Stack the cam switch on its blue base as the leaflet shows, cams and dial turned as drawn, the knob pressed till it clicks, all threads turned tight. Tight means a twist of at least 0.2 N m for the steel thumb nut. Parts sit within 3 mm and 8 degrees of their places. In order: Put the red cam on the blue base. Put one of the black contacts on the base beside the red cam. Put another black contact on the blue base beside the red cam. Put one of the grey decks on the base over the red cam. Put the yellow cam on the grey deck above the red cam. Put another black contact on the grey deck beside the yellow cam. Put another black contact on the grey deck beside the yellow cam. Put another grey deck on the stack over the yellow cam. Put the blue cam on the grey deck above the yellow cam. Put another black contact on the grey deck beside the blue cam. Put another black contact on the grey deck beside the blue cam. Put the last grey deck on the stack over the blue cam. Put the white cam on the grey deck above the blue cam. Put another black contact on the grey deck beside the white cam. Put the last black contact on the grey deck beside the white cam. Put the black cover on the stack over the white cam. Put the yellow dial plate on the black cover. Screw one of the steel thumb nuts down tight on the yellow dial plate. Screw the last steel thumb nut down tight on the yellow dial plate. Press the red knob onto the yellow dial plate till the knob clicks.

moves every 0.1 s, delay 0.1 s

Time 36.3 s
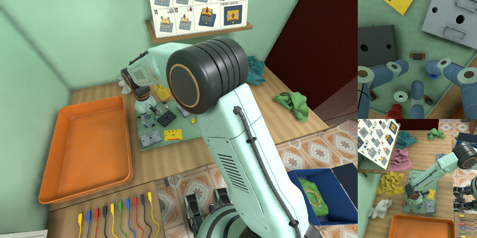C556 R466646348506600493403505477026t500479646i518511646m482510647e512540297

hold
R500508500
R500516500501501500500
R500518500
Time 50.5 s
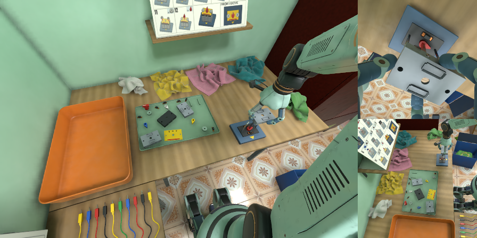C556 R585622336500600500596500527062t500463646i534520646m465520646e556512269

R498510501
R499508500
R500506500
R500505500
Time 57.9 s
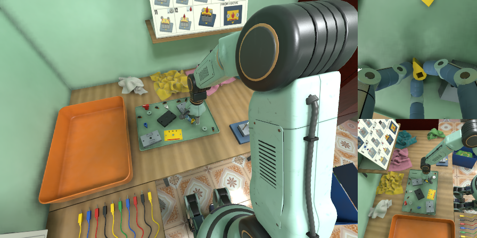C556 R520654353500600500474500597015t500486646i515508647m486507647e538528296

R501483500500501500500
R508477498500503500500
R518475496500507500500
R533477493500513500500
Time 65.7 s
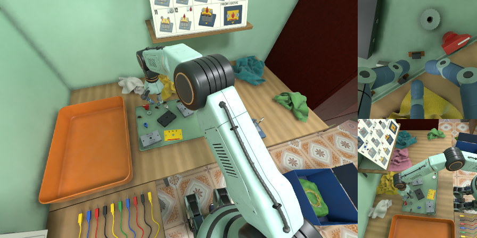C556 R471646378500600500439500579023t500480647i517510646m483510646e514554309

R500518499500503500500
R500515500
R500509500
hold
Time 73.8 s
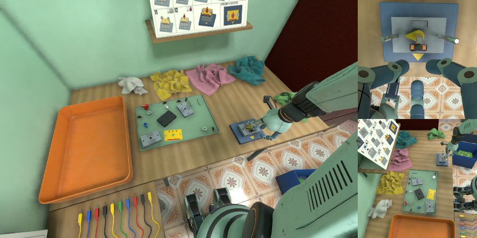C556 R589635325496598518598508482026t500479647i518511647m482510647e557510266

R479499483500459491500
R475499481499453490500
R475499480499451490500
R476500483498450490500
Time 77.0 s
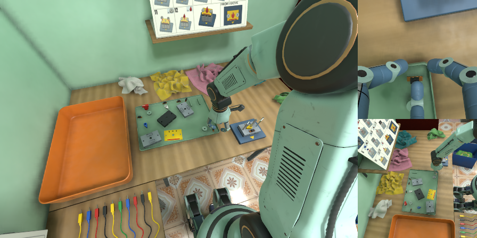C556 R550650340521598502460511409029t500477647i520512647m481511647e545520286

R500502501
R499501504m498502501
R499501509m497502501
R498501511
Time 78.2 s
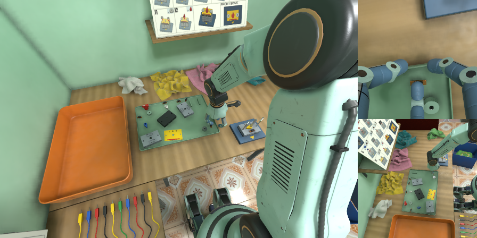C556 R548650347520598502460510409030t500477647i520512647m479512648e544523290

R484493500500504508500m502499499
R486496500499504507500
R490498499499503505500m502500500
R494500499
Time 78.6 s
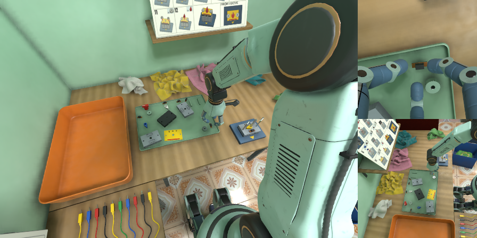C556 R543647347512599501455506411030t500477647i520512647m479511647e545521288

R498500500500500502500
R500500500500500501500
hold
hold
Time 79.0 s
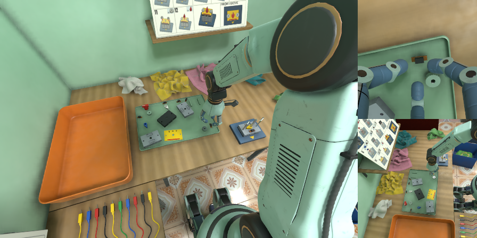C556 R541646347509600501453505412029t500477647i520512647m480512647e545521288

R498508498500499500500
R496516497500497500500
R497518498
R498514500
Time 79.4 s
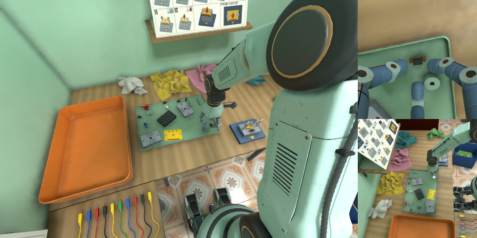C556 R540650346509600500455504411029t500477647i520512647m480512647e544523290

R499509500
hold
hold
Rt500505500i495497500m505497500
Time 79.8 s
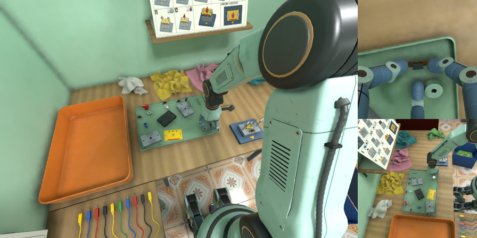C556 R540654346509600501456505410029t500477647i520512647m481512647e543524292

hold
Rt500505500i495497500m505497500
Rt500505500i495497500m505497500
Rt500505500i495497500m505497500
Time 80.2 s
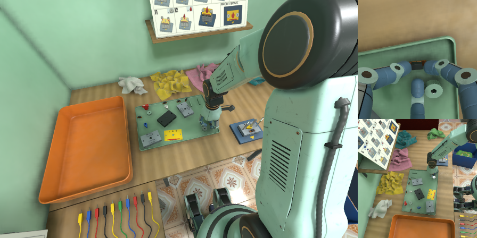C556 R540654346509600501456505410018t500483647i515509647m485509647e543524292

Rt500499500i499499500m505497500
Rt500499499i500499498m505497499
Rm505497499
Ri500499499m505497500
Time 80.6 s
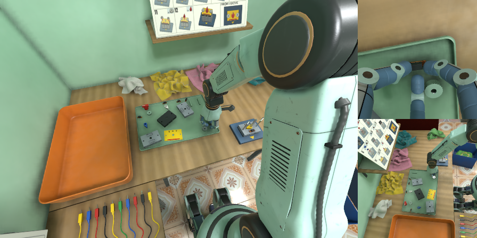C556 R540654346509600501456505410014t500483647i515509647m491505647e543524292

Rm504497500
Rt500502500i498499499m501499499
Ri497498499
Rm500500499
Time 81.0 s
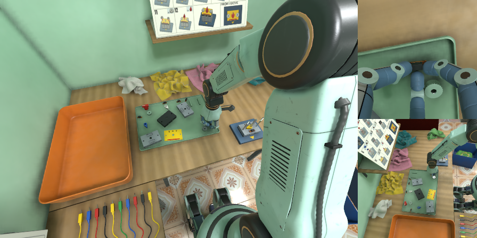C556 R540654346509600501456505410009t500484646i514508646m495503646e543524292

hold
Rt500502499
hold
hold
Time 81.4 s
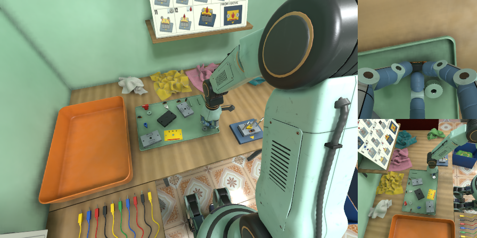C556 R540654346509600501456505410009t500484647i513508646m495503646e543524292

R500492500t500503499i498498499m501499499
R501483500500501500500i498497499m502499499
R507478501500506500500
R515478502499513500500
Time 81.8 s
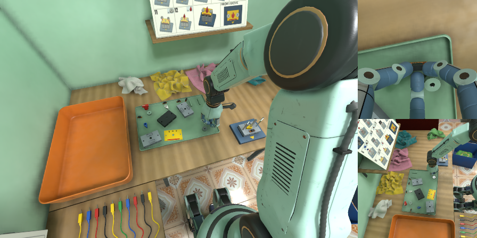C556 R540649346509600501454505411007t500485646i513508646m496502645e544523290

R527481505498525500500
R538486506497535499500
R547487507497542498500
R550487507496545497500
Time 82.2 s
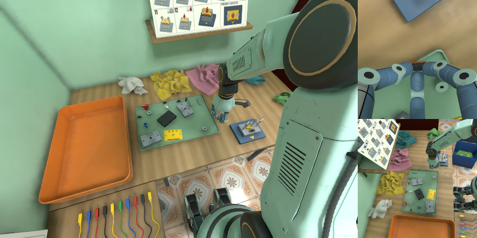C556 R554641348508600494421503438007t500485646i513508646m497502645e548521287

R549487507496544496500
R549487508496544494500
R543492505496538494500
R534499501497530494500
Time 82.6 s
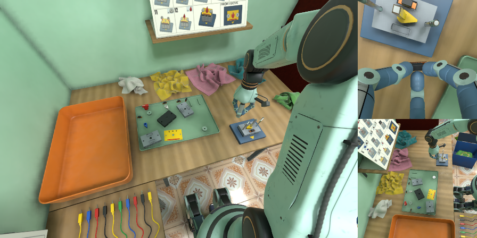C556 R575636351506598484400506500007t500485646i513508646m497502645e556523291

R522508497498519496500
R510514494499508498500
R503511495
hold
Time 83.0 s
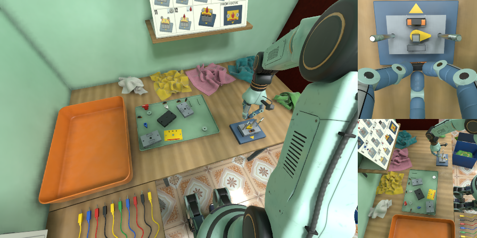C556 R584639349506598480404511524007t500485646i513508646m497502645e561526295

hold
hold
R502504493501501499500
R504508488501502499500
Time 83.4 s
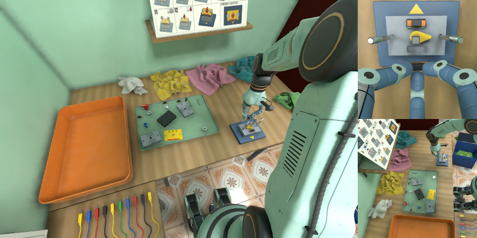C556 R584640349506598480404511524007t500485646i513508646m497502645e561526295

R503509490
R502509495501501500500
R501508498
R500506499
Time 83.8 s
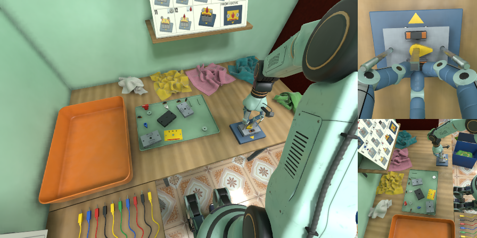C556 R585644345506598481404511526007t500485646i513508646m497502645e561526294

hold
R500501500
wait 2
Rt500501499i499498499
Rt500499500i499500500
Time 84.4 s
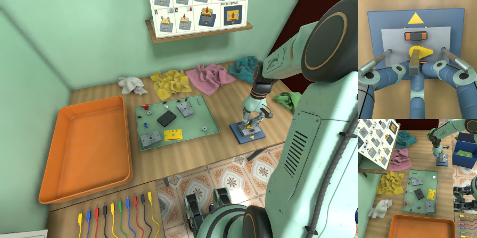C556 R585645345506598481404511526007t500485646i513508646m497502645e561526295

Rt500498500i502501500m498501500
Rt500496500i504502500m496502500
Rt500494500i507504500m488507501
Ri508504501m488507502
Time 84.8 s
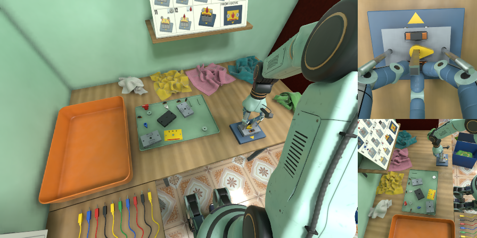C556 R585645345506598481404511526012t500481646i514509646m495503644e561526295

Rt500499500i508504501m490506502
Ri500500501
R500495502i498498500
R499485505i497498500
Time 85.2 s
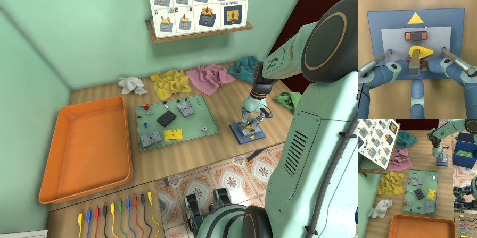C556 R585645345506598481404511526027t500479647i520512647m483510647e561526295

R497479508
R497478510m499500500
R498483509
R499492505
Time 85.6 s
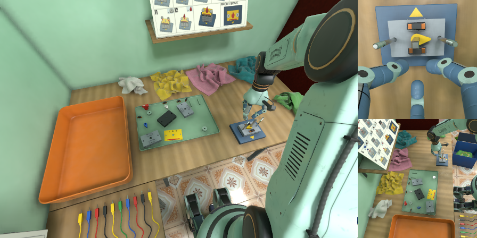C556 R584636348507598482404511527026t500479647i518511647m482510647e560524293

hold
hold
hold
R492501502501505499500t500488500i510506500m489506500
R482502505502512498500t500476500i521512500m479512500
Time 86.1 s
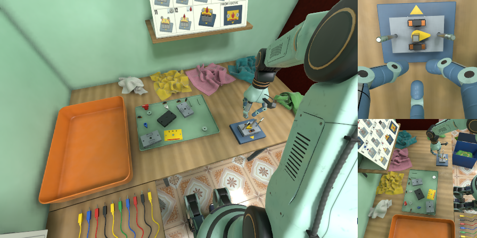C556 R584635349506598481404511526026t500479647i518511647m482510647e560524292

R471504509503519497500t500476500i522512500m478513500
R462505512504525497500
R453506515505532496500
R448507516505536496500
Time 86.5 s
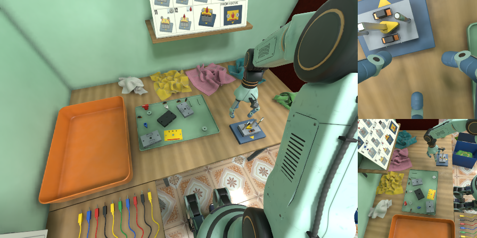C556 R572637353506599484416513552075t500454647i539522647m461522647e556525293

R444508518506538497500i501501500
R443507518506539497500
R445507517505538498500
R445508518506538499500
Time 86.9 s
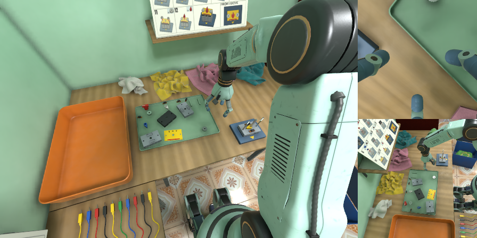C556 R548640361504599490458511590080t500452647i542524647m458524647e548527297

R445508518506539499500
R446507517505538500500
R451507515504534500500
R458506513504529501500
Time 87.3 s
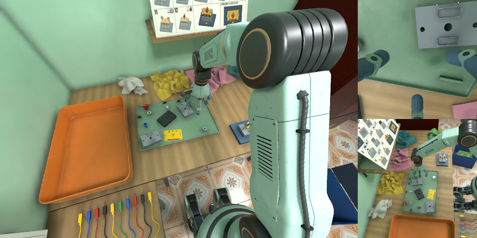C556 R523643369502600496515504599080t500452647i542524647m458524647e539533301

R469504510503521501500
R480502507502514501500
R490501504501507501500
hold
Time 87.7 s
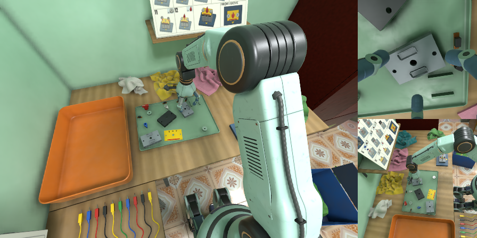C556 R509645373501600499547500588080t500452647i542524647m458524647e533537304

hold
hold
hold
R501507500
R502513500501501500500
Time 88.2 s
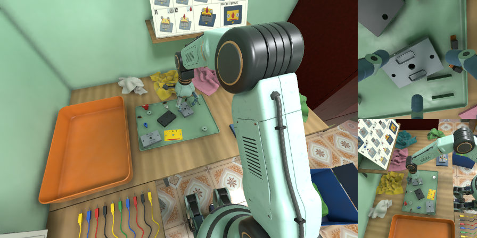C556 R508645374500600500549500587080t500452647i542524647m458524647e532537304

R502515499
R501514499
R500513500
R500510500
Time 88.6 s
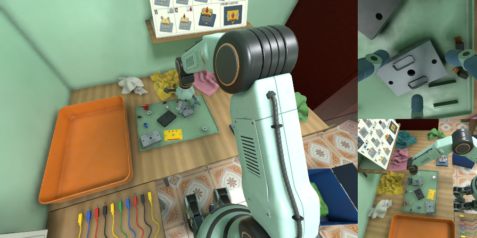C556 R509651373500600500549500587080t500452647i542524647m458524647e532539306

R500505500
hold
hold
R500500500t500505500i496498500m504498500
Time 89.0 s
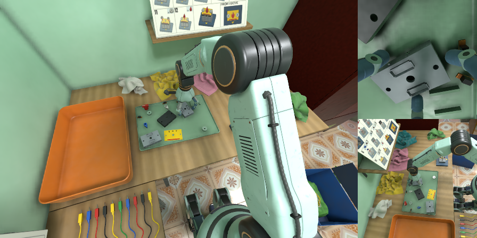C556 R509654373500600501549500587080t500452647i542524647m458524647e532541307

hold
Rt500505500i496498500m504498500
Rt500505500i496497500m504498500
Rt500505500i496497500m504497500
Rt500505500i495497500m504497500
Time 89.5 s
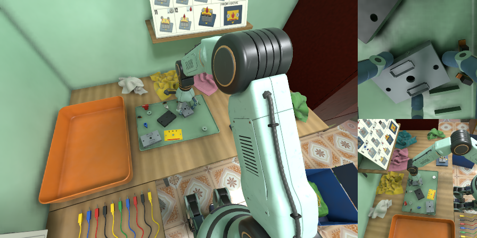C556 R509654373500600501549500587069t500458647i537521647m462522647e532541307

Rt500501500i498499500m501499500
Rt500505499i494497499m506497499
Rt500508498i490494497m510494497
Rt500510498i488493497m512493497
Rt500509498
hold
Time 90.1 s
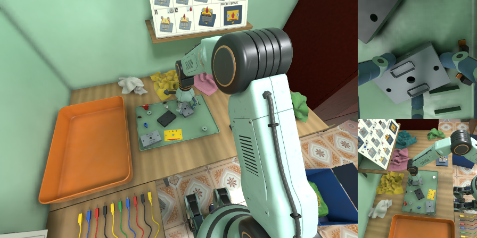C556 R509654373500600501549500587064t500461647i534520646m465521646e532541307

hold
R500491500
R501482499500501500500
R508476495500506500500
R518474491500513500500
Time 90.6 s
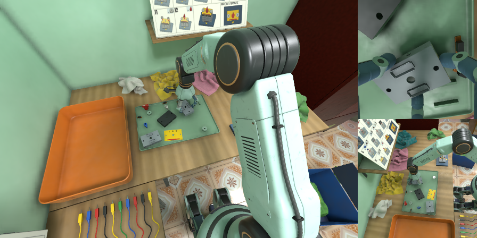C556 R509649373500600501551499586064t500461647i534520646m465521646e532539305

R532475483500522500500
R543477476499530500500
R550477472499536499500
R552477472500538499500
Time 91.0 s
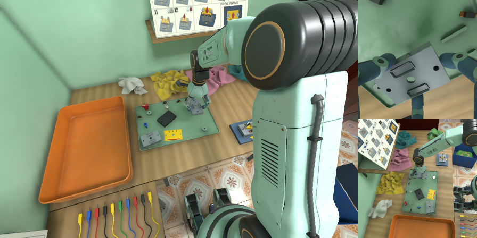C556 R525638365499600501579500562063t500461647i534520646m465521646e539528296

R553477471500538499500
R552477471499537500500
R553477471499537500500
R554477471500538499500
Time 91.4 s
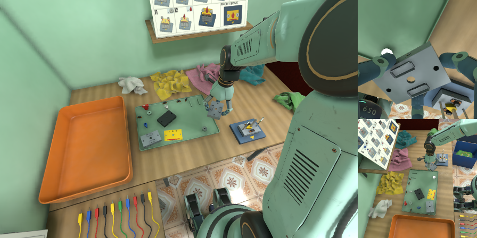C556 R548628352499600501600501508063t500461647i534520646m465521646e549517281

R553477471500538499500
R551477472499537499500
R548478474499534499500
R542482478499530499500m511492498
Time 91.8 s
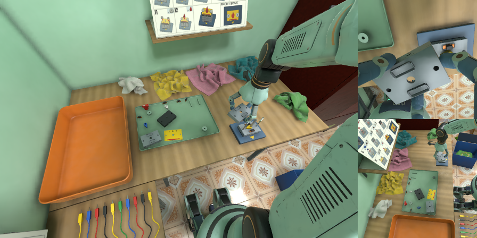C556 R571618339500600502589501453063t500461647i534520646m465521646e553511267

R530490484499522499500
R519497490500513499500
R509500495500506499500
hold
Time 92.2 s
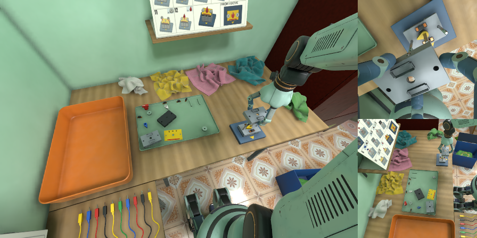C556 R582614333501600502572501430063t500461647i534520646m464520647e553509261

hold
hold
R505506504499500500500
R510513508
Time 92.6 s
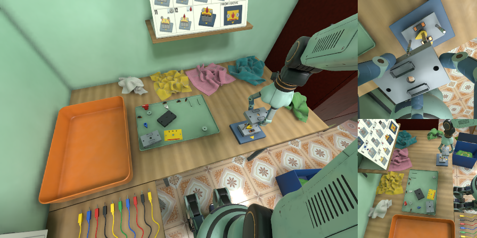C556 R583614333501600502571501430063t500461647i534520646m464520647e553509261

R513517511499500501500
R513517511
R511516509
R508514506500499500500
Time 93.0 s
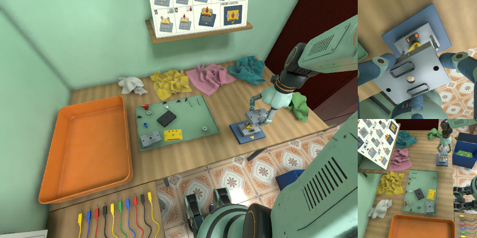C556 R588622337500600500571500430063t500461647i534520646m464520647e557512270

R504511504
R501509501500500500500
R500507500
R500506500
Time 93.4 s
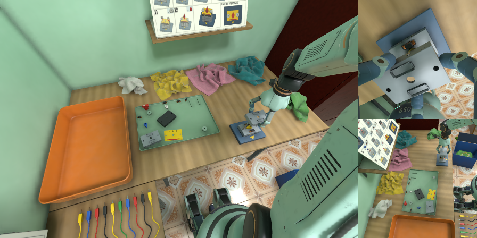C556 R590626338500600500572500430063t500461647i534520646m464520647e559514274

hold
hold
hold
R500509500
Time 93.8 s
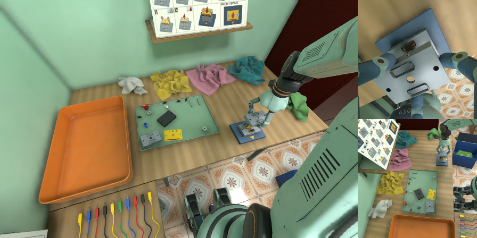C556 R590628338500600500572500430063t500461647i534520646m464520647e559514275

R500519500
R500524500
R500526500
R500524500
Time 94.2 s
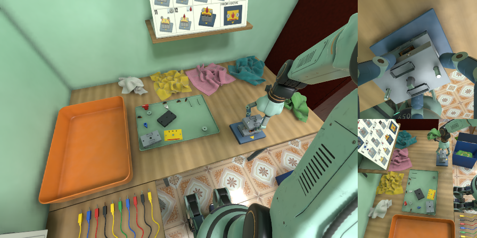C556 R590636338500600500572500430063t500461647i534520646m464520647e561516279

R500520500
R500515500
R500510500
R500505500
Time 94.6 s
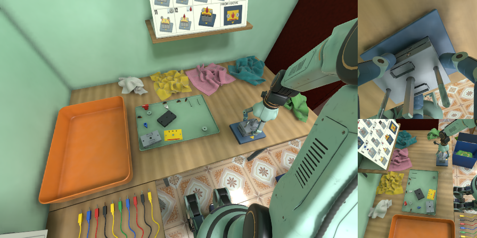C556 R590644338500600500572500430063t500461647i534520646m464520647e563519284

hold
R500500500
Ri491493498m511492497
Rt500507499i493495499m508494498
Rt500502500i498498500m503498500
Rt500499500i501501500m499501500
Rt500497500i502502500m497502500
R500501500t500495500i504503500m496502500
Rt500494500i505503500m495503500
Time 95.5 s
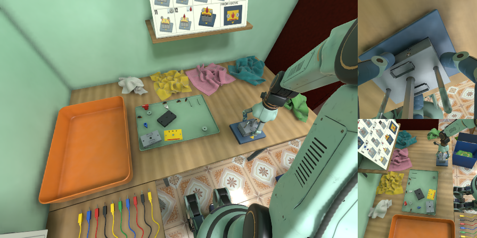C556 R590645339500600500572500430067t500459647i536521647m463522647e563520285

Rm498501500
Rt500498500i502501500
R500498500
R500490500
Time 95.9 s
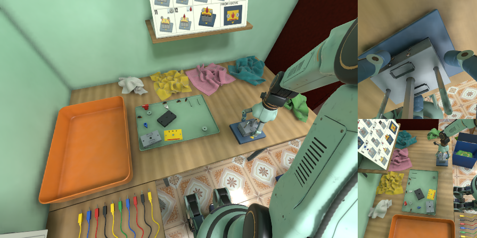C556 R590645338500600500572500430077t500453647i540523647m459523647e563520285

R500480500
R500467500
R497459500500498500500t500506500i495497500m505497500
R482467501500487500500t500512500i490494500m511494500
